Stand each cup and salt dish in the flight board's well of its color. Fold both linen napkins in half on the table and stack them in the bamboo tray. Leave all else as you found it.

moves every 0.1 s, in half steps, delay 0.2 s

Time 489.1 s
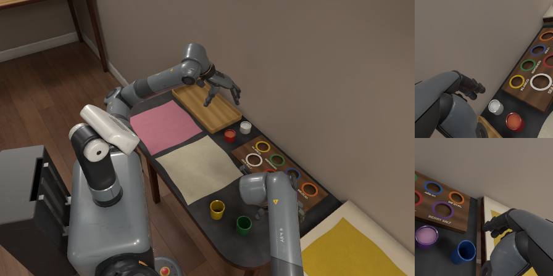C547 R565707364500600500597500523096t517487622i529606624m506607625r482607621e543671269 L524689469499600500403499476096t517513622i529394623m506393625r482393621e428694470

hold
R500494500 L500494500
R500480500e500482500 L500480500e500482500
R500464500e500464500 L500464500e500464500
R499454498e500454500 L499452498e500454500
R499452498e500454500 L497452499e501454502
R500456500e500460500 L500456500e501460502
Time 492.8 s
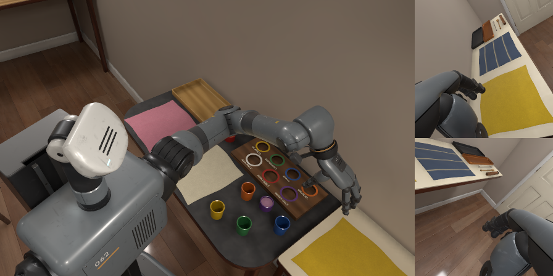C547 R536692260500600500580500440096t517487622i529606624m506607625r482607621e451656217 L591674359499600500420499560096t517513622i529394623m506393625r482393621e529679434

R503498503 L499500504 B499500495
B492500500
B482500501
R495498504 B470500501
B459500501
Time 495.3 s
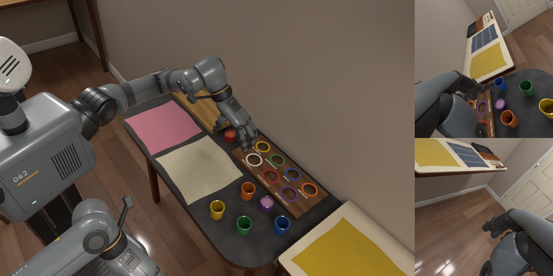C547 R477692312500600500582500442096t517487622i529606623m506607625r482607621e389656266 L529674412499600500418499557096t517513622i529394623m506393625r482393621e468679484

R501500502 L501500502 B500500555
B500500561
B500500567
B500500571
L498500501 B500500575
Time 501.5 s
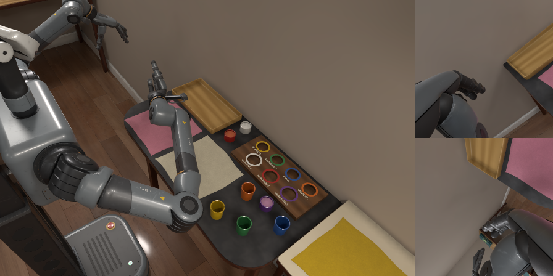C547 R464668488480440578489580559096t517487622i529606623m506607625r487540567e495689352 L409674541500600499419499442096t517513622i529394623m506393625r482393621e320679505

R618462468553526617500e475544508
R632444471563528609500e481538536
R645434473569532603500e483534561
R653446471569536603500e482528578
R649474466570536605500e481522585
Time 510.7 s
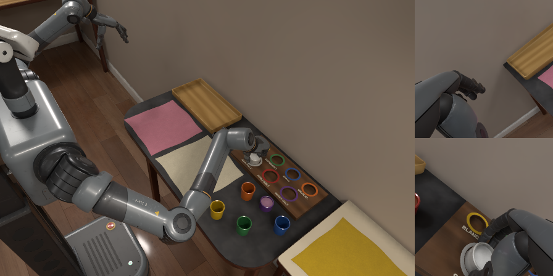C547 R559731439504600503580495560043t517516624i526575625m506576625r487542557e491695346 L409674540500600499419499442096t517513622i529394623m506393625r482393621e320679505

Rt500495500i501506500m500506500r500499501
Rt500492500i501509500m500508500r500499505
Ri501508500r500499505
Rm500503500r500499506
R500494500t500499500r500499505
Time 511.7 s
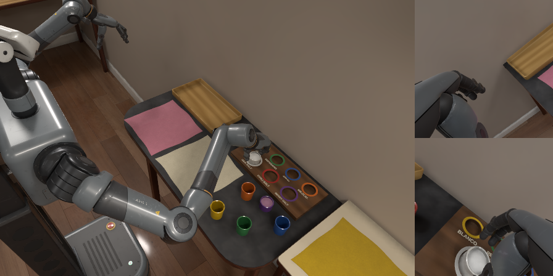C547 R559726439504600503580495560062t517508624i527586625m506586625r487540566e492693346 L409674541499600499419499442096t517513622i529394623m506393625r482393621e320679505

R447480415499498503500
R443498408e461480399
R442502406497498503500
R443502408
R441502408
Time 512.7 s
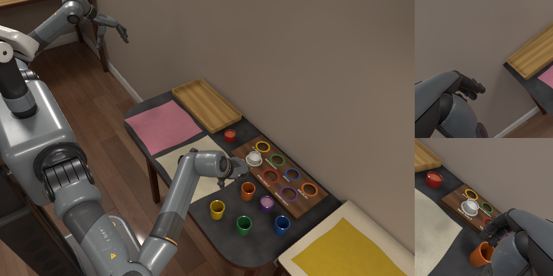C547 R531713396502600502578498562062t517508624i527586625m506586625r487540566e468681301 L409674540500600499419499442096t517513622i529394623m506393625r482393621e320679505

R473540452
R488530477
R497514492
hold
hold
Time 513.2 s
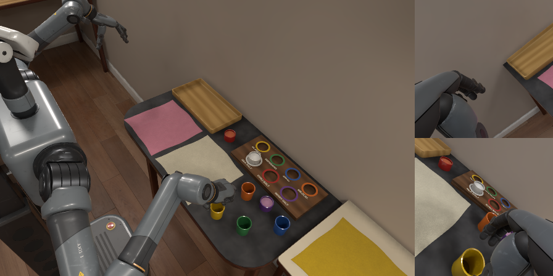C547 R521720380500600501578500563062t517508624i527586625m506586625r487540566e450685292 L409674540500600499419499442096t517513622i529394623m506393625r482393621e320679505

R498516501
R499534503
R499540503
R501538502t500503500i500497500m500497500
R500530500t500505500i500495500m500495500
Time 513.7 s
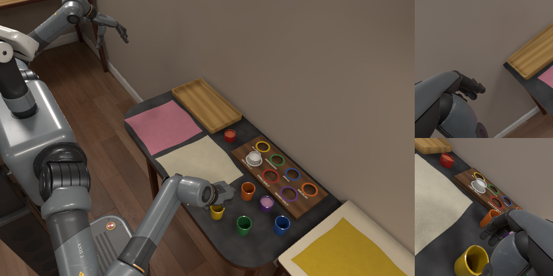C547 R521724381500600500578500563062t517508624i527586625m506586625r487540566e449686293 L409674540500600499419499442096t517513622i529394623m506393625r482393621e320679505

R500522500m500495500
Rt500504500i500495500m500495500
Rt500504500i500495500m500495500
R500500500t500504500i500495500m500495500
Rt500504500i500495500m500495500
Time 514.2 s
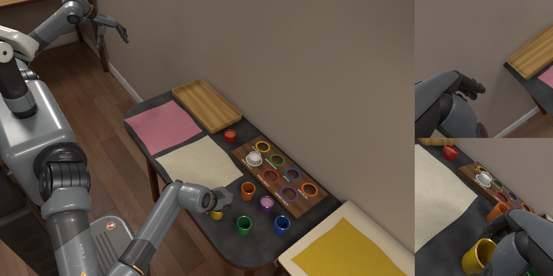C547 R521731381500600500578500563052t517512624i527581625m506580625r487540566e448688293 L409674540500600499419499442096t517513622i529394623m506393625r482393621e320679505

Rt500504500i500495500m500495500
Rt500504500i500495500m500501500
Rt500499500i499495500
Rt500504499i500498499m500497499
Rt501510499i500496499m500493499r500500498
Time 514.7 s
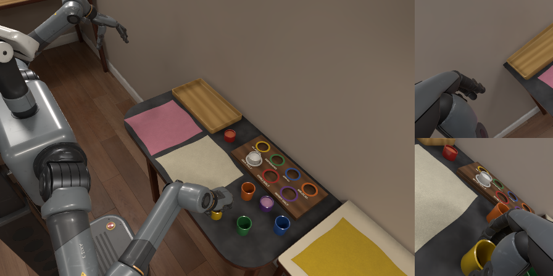C547 R521731381500600500578500563041t517516624i526574625m506575625r487540566e448688293 L409674541500600499419499442096t517513622i529394623m506393625r482393621e320679505

Rt502517497i500494498m500491498r500500497
R500494500i499493499r500500497
R504468505t501517497i499492499m500492498r500500497
R508438512t501516497m500491498r500500497
R519426531r500500497
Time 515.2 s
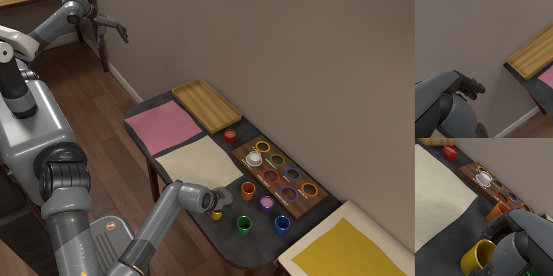C547 R521731381500600500578500563039t517518623i526573624m506574625r487540564e448688293 L409674541500600499419499442096t517513622i529394623m506393625r482393621e320679505

R531428553r500500497
R543442570
R551462580r500501498
R555476587
R556488589e579504574
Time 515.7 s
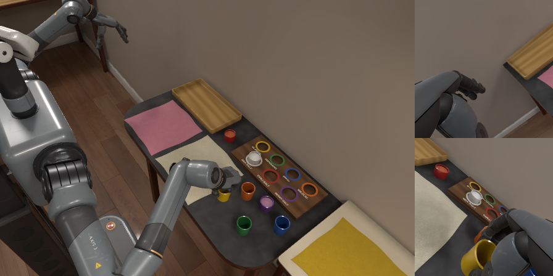C547 R527714391500600500578500563039t517518623i526573625m506574625r487540559e464681298 L409674540500600500419499442096t517513622i529394623m506393625r482393621e320679505

R556496589502498499500r500501499
R557500590
R555500591
R553502594
R553502592
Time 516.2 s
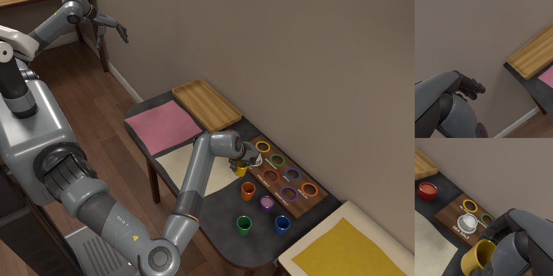C547 R543710414499600500578501563039t517518623i526573625m506574625r487542557e485681319 L409674540500600500419499442096t517513622i529394623m506393625r482393621e320679505

R555502591
R555506591
R555512593
R552522590
R548532585
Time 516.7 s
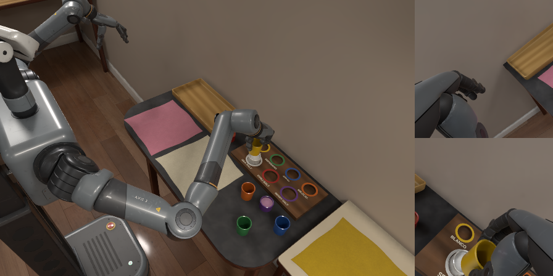C547 R557710436499600500578501563039t517518623i526573625m506574625r487542557e496684347 L409674541500600500419499442096t517513622i529394623m506393625r482393621e320679505

R537544563
R523550541
R508538518
hold
hold
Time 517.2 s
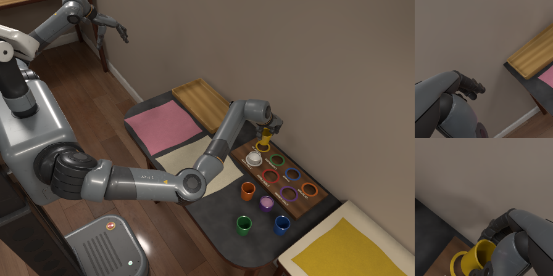C547 R570719457499600500578501563039t517518623i526573625m506574625r487542557e497683370 L409674541499600499419499442096t517513622i529394623m506393625r482393621e320679505

hold
hold
hold
R502512499
R503522497
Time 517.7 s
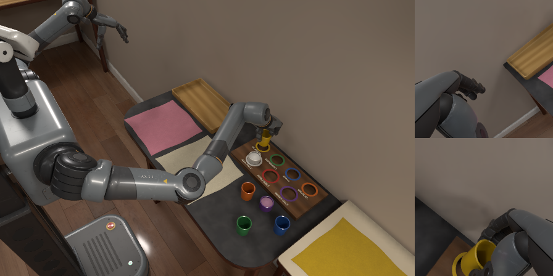C547 R570721457500600500578500563039t517518623i526573625m506574625r487542557e496683371 L409674541500600499419499442096t517513622i529394623m506393625r482393621e320679505

R501526497
R502524499
R501518502
R498514501t501512498i500494499m500493498r500501499
R500508500t500504500i500498500m500498500r500500499
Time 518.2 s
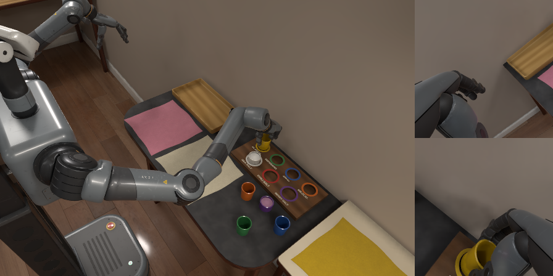C547 R571726457500600500578500563039t517518623i526573625m506574625r487542557e495685371 L409674541500600499419499442096t517513622i529394623m506393625r482393621e320679505

R500506500t500499500i500501500m500501500r500499500
Rt500499500i500501500r500499501
Rt500499500i500502500m500502500
Rt500498500i500503500m500503500
Rt500495500i501507500m500506500r500500501
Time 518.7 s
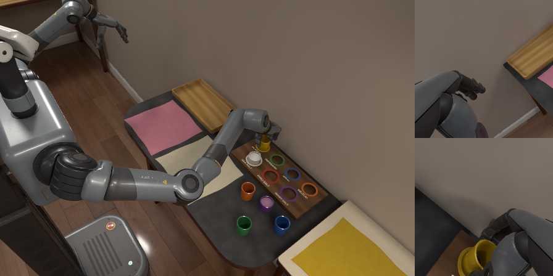C547 R570728457500600500578500563042t516516624i526574625m506575625r487542557e495686372 L409674541500600499419499442096t517513622i529394623m506393625r482393621e320679505

Rt500491500i501511500m500510500r500499505
Rt500493500r500499505
Rr500499506
R500492500r500500505
R496462501500496500500t501500500
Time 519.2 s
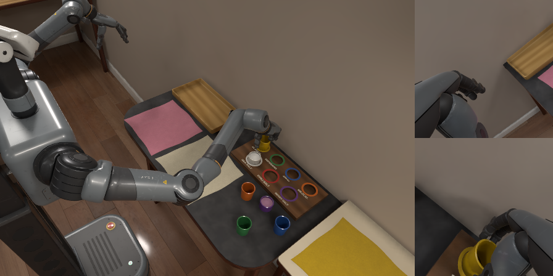C547 R570728457500600500578500563060t516508624i527584625m506585625r487541561e495686372 L409674541500600499419499442096t517513622i529394623m506393625r482393621e320679505

R487428505500494500500r500500502
R460420514500492500500e512476485
R434430523500490500500
R412458533498488501500
R401488538498486501500
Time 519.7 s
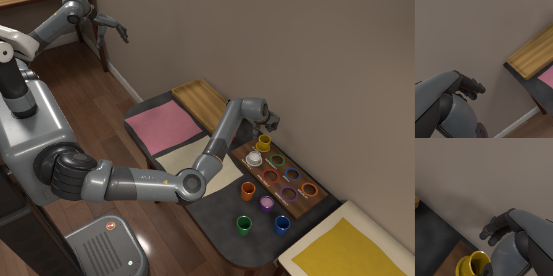C547 R565715459500600500574499567062t517507624i527586625m506586625r487540567e497683370 L409674540499600499419499442096t517513622i529394623m506393625r482393621e320679505

R400514541501486502500
R407530536501488502500
R433550525500490500500
R461558516500492500500
R483540506
